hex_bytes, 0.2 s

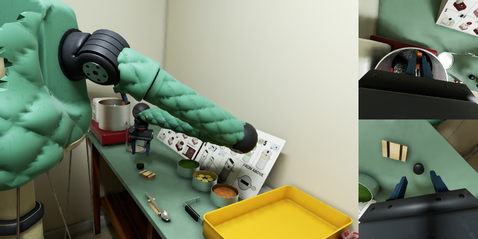R -157 513 1175, 0 100 0, -99 0 16, 60. L -318 354 1603, 29 94 18, 54 0 -84, 11. Base. Camera 1442, 2 27 96, 100 -7 0

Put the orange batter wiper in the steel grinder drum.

80080080080080080074A7D27FF89C800800800FFF800800800
